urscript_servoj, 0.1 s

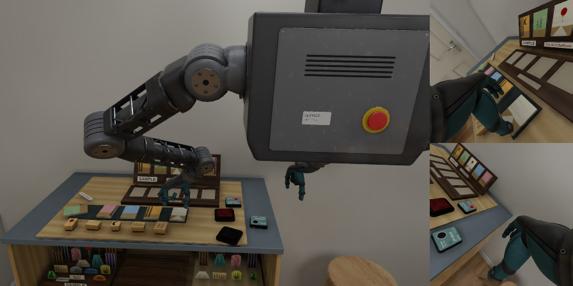R joints 49 42 -95 119 11 -64 75, 393 -60 123, -1 0 -100, 94 34 -1, 53, tips 15 0 124, 15 93 125, 6 44 74, -10 40 66. L joints 16 60 -61 112 16 -94 133, 359 380 70, 0 1 -100, -23 -97 -1, 65, tips 15 -7 124, 24 -86 125, 6 -87 125, -10 -40 66. Torso joints 592. Base. Camera -620 209 652, 95 3 -33, 4 -100 2
servoj([0.8605, 0.7370, -1.6584, 2.0693, 0.1984, -1.1156, 1.3129]) # right
rq_move(114) # right
set_thumb([0.015, 0.000, 0.124]) # right
set_index([0.015, 0.093, 0.125]) # right
set_middle([0.006, 0.044, 0.074]) # right
set_ring([-0.010, 0.040, 0.066]) # right
servoj([0.2841, 1.0503, -1.0608, 1.9623, 0.2763, -1.6438, 2.3235]) # left
rq_move(83) # left
set_thumb([0.015, -0.007, 0.124]) # left
set_index([0.024, -0.086, 0.125]) # left
set_middle([0.006, -0.087, 0.125]) # left
set_ring([-0.010, -0.040, 0.066]) # left
set_torso([0.592])
set_base([0.000, 0.000, 0.0000])

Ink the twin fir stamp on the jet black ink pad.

servoj([0.8606, 0.7369, -1.6584, 2.0695, 0.1976, -1.1164, 1.3131]) # right
rq_move(113) # right
set_ring([-0.010, 0.041, 0.066]) # right
servoj([0.2513, 1.1405, -1.0948, 2.0264, 0.2133, -1.5183, 2.2477]) # left
set_middle([0.006, -0.086, 0.125]) # left
set_ring([-0.010, -0.040, 0.065]) # left
set_base([0.000, 0.000, 0.0001])
